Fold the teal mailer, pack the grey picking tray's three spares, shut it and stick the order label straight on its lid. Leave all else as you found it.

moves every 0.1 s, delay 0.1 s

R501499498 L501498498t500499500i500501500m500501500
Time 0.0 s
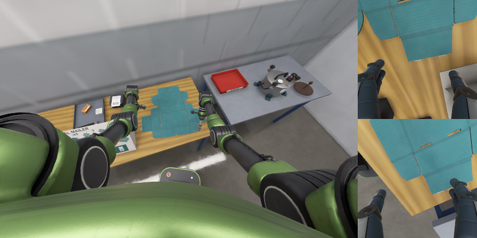C563 R545721358500600500513500599126t500425646i512574647m488574647e553636294 L419722372500600500487500401126t500575645i512426647m488426647e436632311

R501499499505500500500 L503497498504502500500t500497501i500502501m500502501
R501499499512501501500t500501500i500499500m500499500 L505495498511506500500t500493503i500505502m500505502
R502497498518499503500t500502501i500498501m500498501 L512494494513511497500t500498500i500501500m500501500
R504495495519494504500t500509503i500493502m500493502 L519494491511516494500t500492503i500507502m500507502
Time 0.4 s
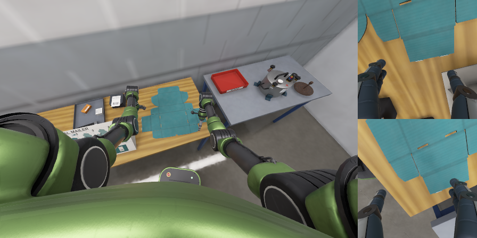C563 R545721358499599510513490599126t500426646i512573647m488573647e554641285 L420721372501600508482508402124t500570647i512429648m488429648e438639302

R507494494517488505500t500504500i500496500m500496500 L525495489506519491500t500500498i500501499m500501499
R509496495513483505500 L527499490503521490500t500498498i500503499m500503499
R509499496509480505500t500500498i500499499m500499499 L527501491501522490500t500495498i500505499m500505499
R509501496506478505500t500503499i500497499m500497499 L526502492501523490500t500495501i500504501m500504501
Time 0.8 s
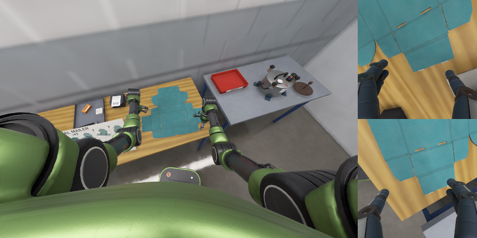C563 R547720358490596526498474597120t500431646i512568647m488568647e556648275 L429720370514598512461517409116t500567646i512434647m488434647e441644296

R509501496505477504500t500505500i500499500m500499500 L524501493501523490500t500498499i500501499m500501499
R509500494505477504500t500508502i500495501m500495501 L522499494503523490500t500496499i500504499m500504499
R508498494505477504500t500503500i500497500m500497500 L520499495504523491500t500491499i500509499m500509499
R507497495504477504500t500504499i500490499m500490499 L519499497505523492500t500490500i500511500m500511500
